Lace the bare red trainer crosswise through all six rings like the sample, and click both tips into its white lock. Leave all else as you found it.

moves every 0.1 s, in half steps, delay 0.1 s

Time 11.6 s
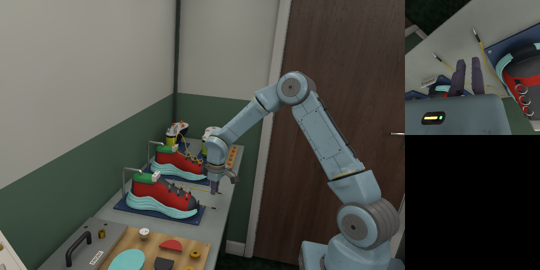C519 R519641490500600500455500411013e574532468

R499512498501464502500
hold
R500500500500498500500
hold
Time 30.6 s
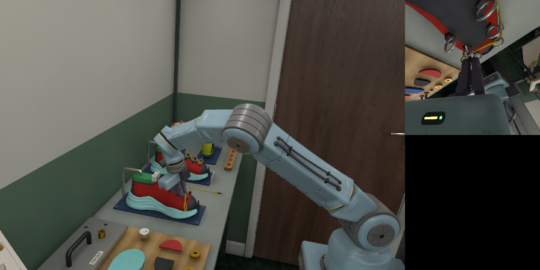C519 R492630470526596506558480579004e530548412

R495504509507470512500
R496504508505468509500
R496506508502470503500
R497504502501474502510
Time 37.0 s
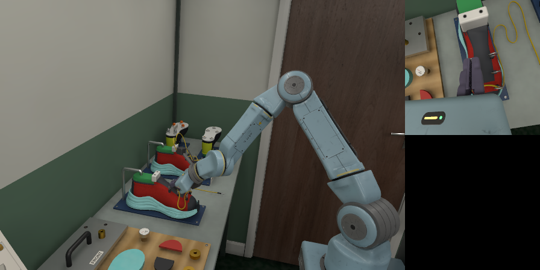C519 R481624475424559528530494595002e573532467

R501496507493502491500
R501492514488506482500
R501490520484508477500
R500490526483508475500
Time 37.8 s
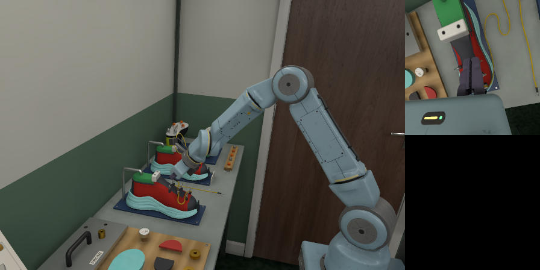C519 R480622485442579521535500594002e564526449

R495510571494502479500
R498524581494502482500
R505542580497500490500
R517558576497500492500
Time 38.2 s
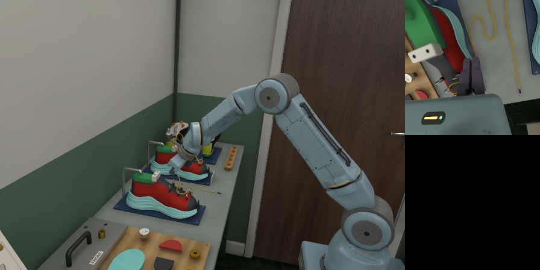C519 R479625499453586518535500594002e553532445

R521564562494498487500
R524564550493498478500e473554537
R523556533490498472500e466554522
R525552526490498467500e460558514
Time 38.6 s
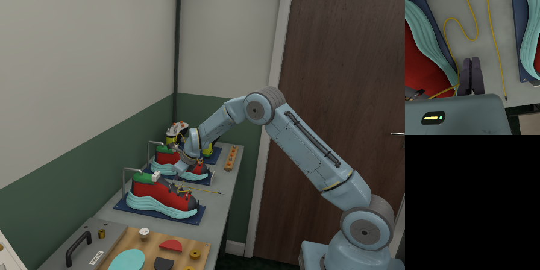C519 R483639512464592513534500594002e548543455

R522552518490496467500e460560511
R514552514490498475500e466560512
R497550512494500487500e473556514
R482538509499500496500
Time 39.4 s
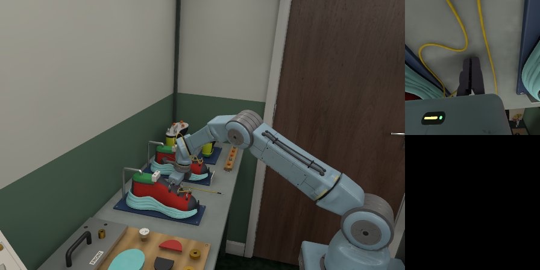C519 R483654517484599505532500595007e537564460

hold
R500496500
R501484502
R512476498498504494500
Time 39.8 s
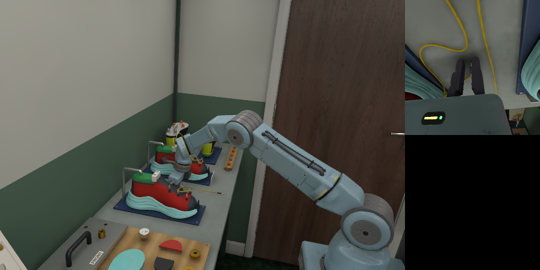C519 R483653517485599505532500595014e537564460

R525474490493512485500
R533478484491514479500
R529484485494512482500
R521490491496510488500
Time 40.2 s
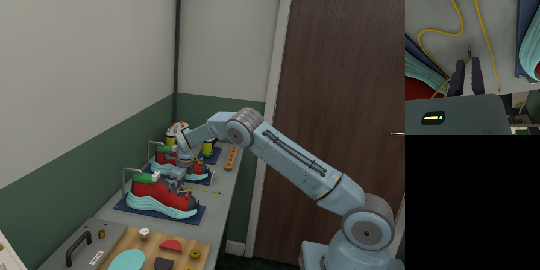C519 R488648515496600501539501592014e536562458

hold
hold
R500500500
hold
R499504498499502498500
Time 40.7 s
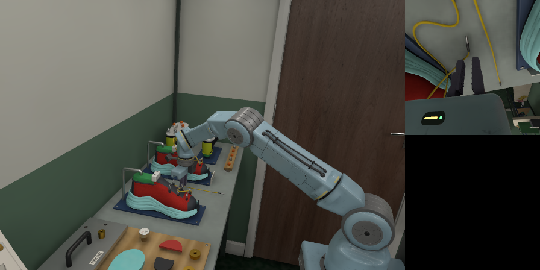C519 R490647514499600500542500591014e536561456

R499514498499508498500
R496522498500514500500
R496528498500518500500
R496528498500516500500
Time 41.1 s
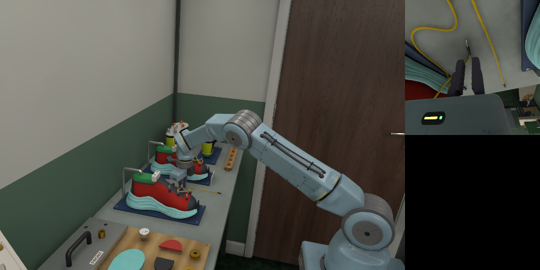C519 R489651514500600499549501587014e535563456

R500522500
R502514499500502500486
hold
hold
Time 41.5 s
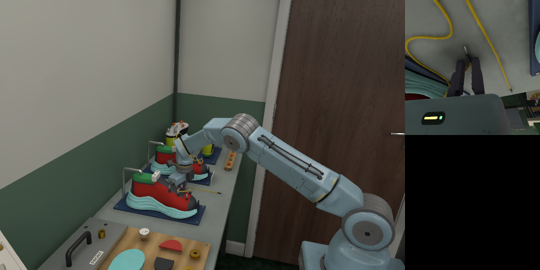C519 R489655514500600499554500584013e533566456

hold
hold
hold
R498494501500498500500
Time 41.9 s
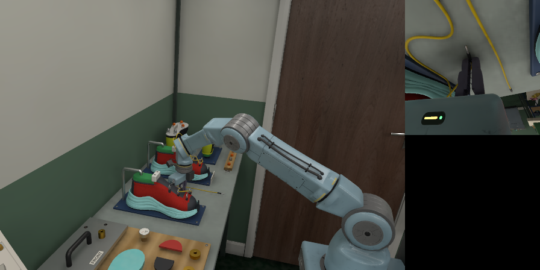C519 R489655514500600499554500584004e533566456

R498482501500494500500
R501462494497486500500
R505438481493472501500
R510424467489460499500
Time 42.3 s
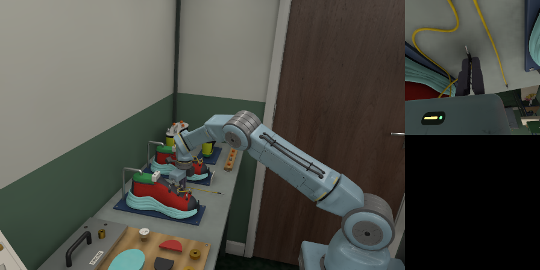C519 R489649513500600498546502589004e534564456

R511422450486454498500
R513426439485450497500
R515426435485448497500
R509436431485446497500
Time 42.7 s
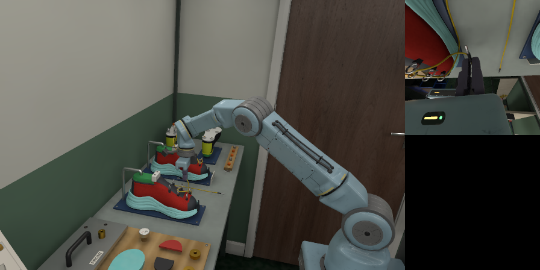C519 R492632502503599489513511599004e540551453

R498462430486446496500
R490488442488454494500e501492492
R490510465492474496500
R496518485496490498500
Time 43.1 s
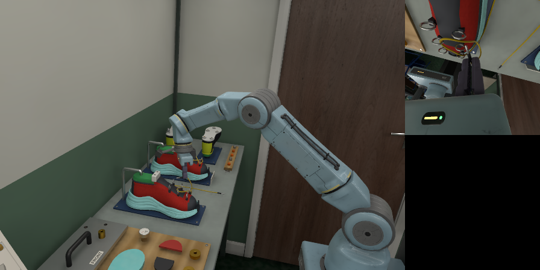C519 R491625489511598482478520595004e543544449

R498512494499496498500
hold
hold
R496500498502500493500
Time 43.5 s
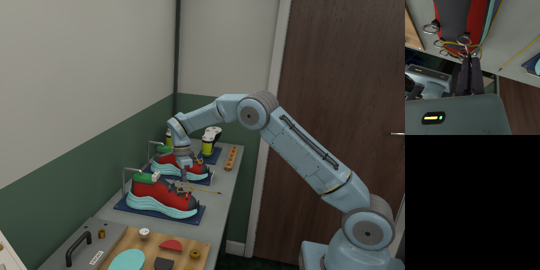C519 R491627488512597481475521595004e542545449

R492498496504500486500
R486500496504498489500
R485502497
R485502497500502500500
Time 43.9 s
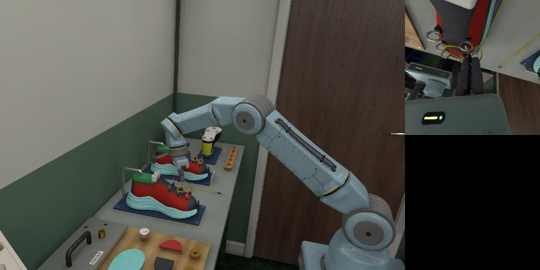C519 R489627487519597484476521595004e539548448

R483502495500506500500
R488500494498514504500
R491502495499524508500
R495504497499530508500
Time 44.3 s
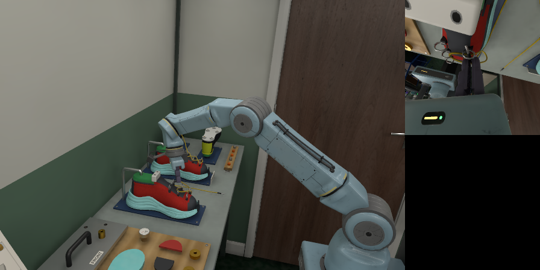C519 R486628486516597482483521596004e538550448

R493506495499530508500
R493506495499528506500
R495504497500526503510
R498504497500516500508
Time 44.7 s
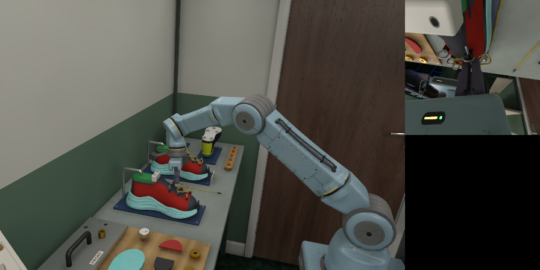C519 R485628485507598479504521598004e539548447

hold
hold
R501498502
R501492504
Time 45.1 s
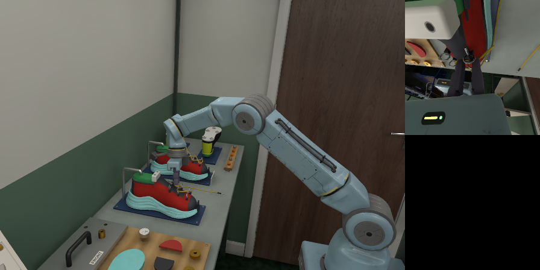C519 R485629485506598479509521597014e539548446

R501482507500500503500
R501476507500502510500
R501474507501502514500
R497480505502500516500
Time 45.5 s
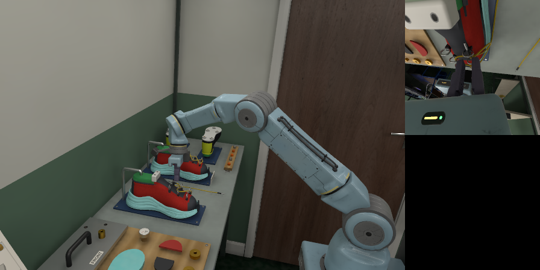C519 R485625486501598479508521597014e541546447

R492490503501500514500
R494496502
R498498501
hold
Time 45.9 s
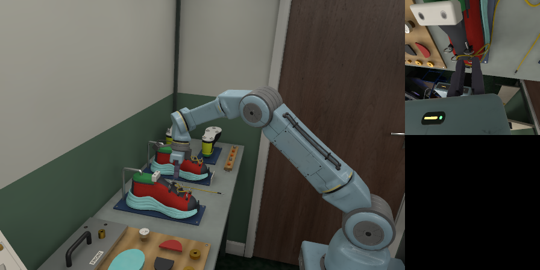C519 R484623487494598480507521598014e544542447

hold
hold
hold
hold
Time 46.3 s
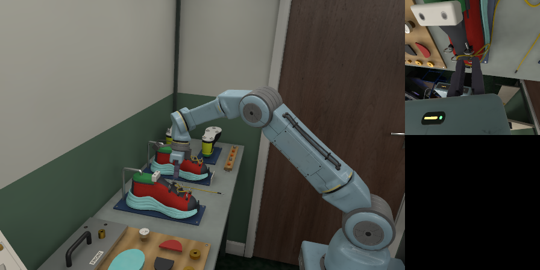C519 R484622487494598480507521598014e544542447

hold
hold
hold
hold
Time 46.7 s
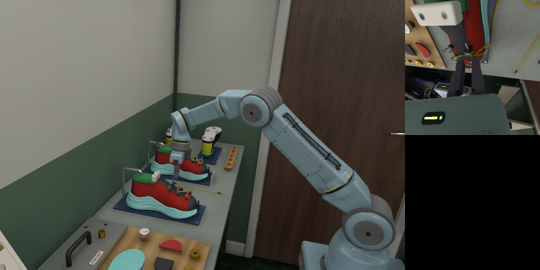C519 R484622487494598480507521598014e544542447

hold
hold
hold
hold
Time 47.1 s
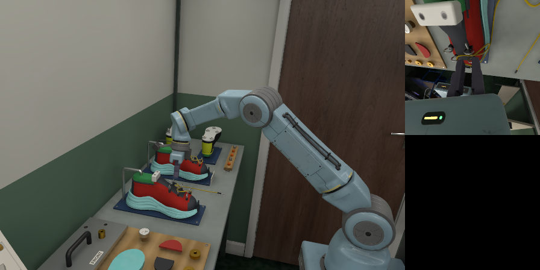C519 R484622487494598480507521598014e544542447

hold
hold
hold
hold
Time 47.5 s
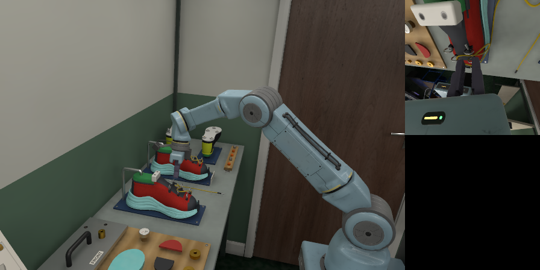C519 R484622487494598480507521598014e544542447

hold
hold
hold
hold
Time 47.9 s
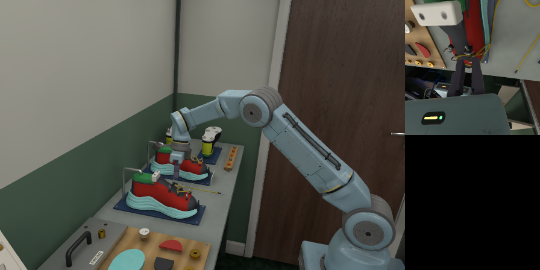C519 R484622487494598480507521598014e544542447

hold
hold
hold
hold
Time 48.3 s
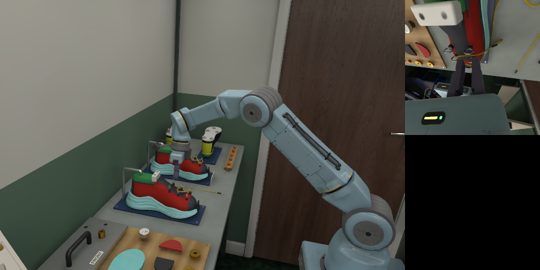C519 R484622487494598480507521598014e544542447

hold
hold
hold
hold
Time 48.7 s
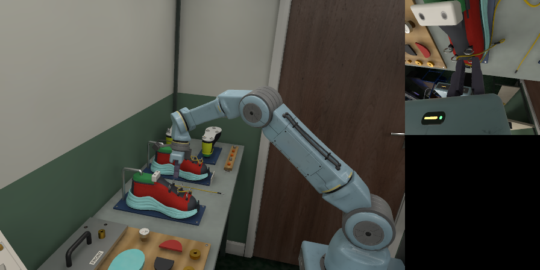C519 R484622487494598480507521598014e544542447

hold
hold
R505502509499486508500
R509504521501470517500
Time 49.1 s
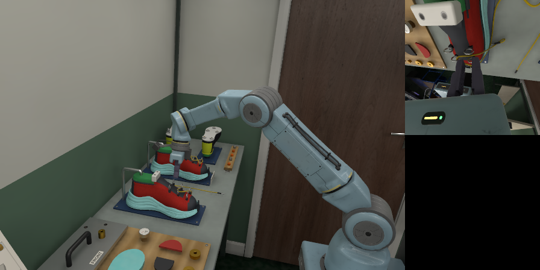C519 R484623487493598479505521598014e544542447

R513504533502456522500
R513506533501448527500
R515512534500442528500
R516516533497442528500
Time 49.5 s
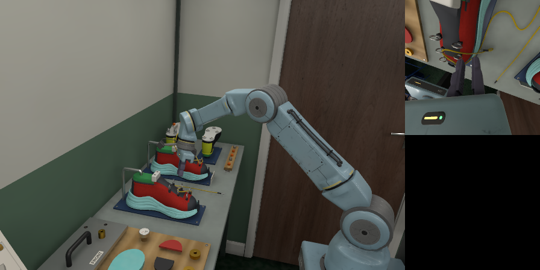C519 R487624494483596476469518593014e549541454

R512526528494442528500
R513534523491442527500
R511544514488444527500e523550571
R509552508486444524500e517564570
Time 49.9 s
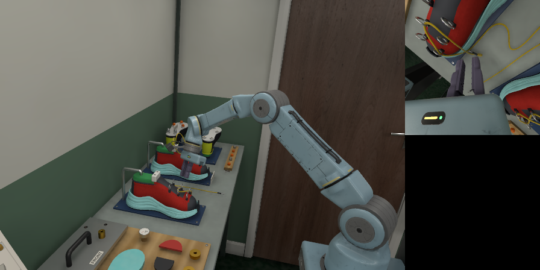C519 R489630499477590462429511570014e555547468

R508558507483444524500
R505558503485446522500
R507546502486456518500
R506532501490470513500
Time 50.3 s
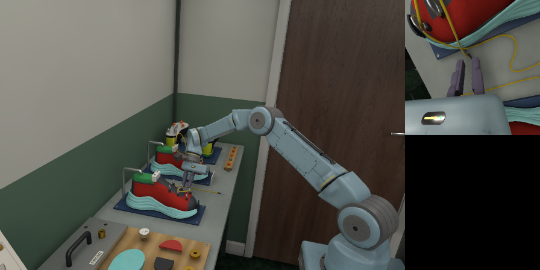C519 R491642500481580443406503535014e557562482

R503518500495486507500
hold
hold
hold
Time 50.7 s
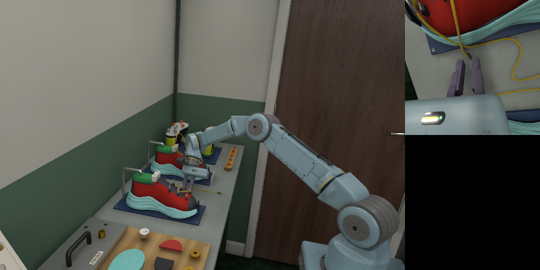C519 R492645500483577439403500526014e557570485

hold
hold
hold
hold
